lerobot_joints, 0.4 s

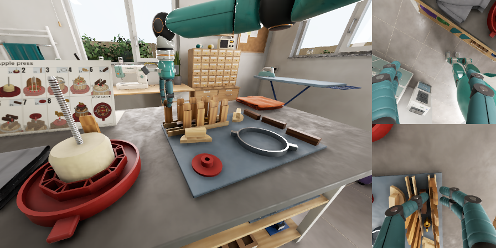R joints 81 59 -68 68 88 -85 48, 578 -331 935, 5 -2 -100, 93 -37 5, 21, tips 0 -20 145, 12 19 146, -12 19 146. L joints 98 112 -58 120 -58 108 -52, 276 392 1181, 0 0 -100, 0 -100 0, 126, tips 0 75 145, 12 -74 147, -12 -74 147. Torso joints 484. Base. Head -42 26. Camera 176 -62 1071, 67 -61 -44, -67 -74 0
{"right_j1.pos": 80.6, "right_j2.pos": 58.6, "right_j3.pos": -68.2, "right_j4.pos": 68.2, "right_j5.pos": 87.6, "right_j6.pos": -85.1, "right_j7.pos": 47.9, "right_grip.pos": 17, "right_thumb_x.pos": 0.0, "right_thumb_y.pos": -19.7, "right_thumb_z.pos": 144.9, "right_index_x.pos": 11.5, "right_index_y.pos": 18.7, "right_index_z.pos": 146.4, "right_middle_x.pos": -11.5, "right_middle_y.pos": 18.6, "right_middle_z.pos": 146.3, "left_j1.pos": 97.9, "left_j2.pos": 111.8, "left_j3.pos": -58.1, "left_j4.pos": 119.6, "left_j5.pos": -57.7, "left_j6.pos": 108.1, "left_j7.pos": -52.4, "left_grip.pos": 100, "left_thumb_x.pos": 0.0, "left_thumb_y.pos": 75.1, "left_thumb_z.pos": 145.4, "left_index_x.pos": 11.5, "left_index_y.pos": -74.0, "left_index_z.pos": 146.6, "left_middle_x.pos": -11.5, "left_middle_y.pos": -74.0, "left_middle_z.pos": 146.6, "t1.pos": 483.7, "forward.pos": 0.0, "left.pos": 0.0, "turn_left.pos": 0.0, "pan.pos": -42.3, "tilt.pos": 25.9}

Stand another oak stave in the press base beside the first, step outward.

{"right_j1.pos": 79.5, "right_j2.pos": 58.1, "right_j3.pos": -68.3, "right_j4.pos": 67.9, "right_j5.pos": 87.0, "right_j6.pos": -83.9, "right_j7.pos": 47.9, "right_grip.pos": 8, "right_thumb_x.pos": 0.0, "right_thumb_y.pos": -14.6, "right_thumb_z.pos": 144.9, "right_index_x.pos": 11.5, "right_index_y.pos": 12.4, "right_index_z.pos": 146.4, "right_middle_x.pos": -11.5, "right_middle_y.pos": 12.4, "right_middle_z.pos": 146.3, "left_j1.pos": 97.9, "left_j2.pos": 111.8, "left_j3.pos": -58.1, "left_j4.pos": 119.6, "left_j5.pos": -57.7, "left_j6.pos": 108.1, "left_j7.pos": -52.4, "left_grip.pos": 100, "left_thumb_x.pos": 0.0, "left_thumb_y.pos": 75.1, "left_thumb_z.pos": 145.4, "left_index_x.pos": 11.5, "left_index_y.pos": -74.0, "left_index_z.pos": 146.6, "left_middle_x.pos": -11.5, "left_middle_y.pos": -74.0, "left_middle_z.pos": 146.6, "t1.pos": 483.8, "forward.pos": 0.0, "left.pos": 0.1, "turn_left.pos": 0.0, "pan.pos": -42.2, "tilt.pos": 25.9}
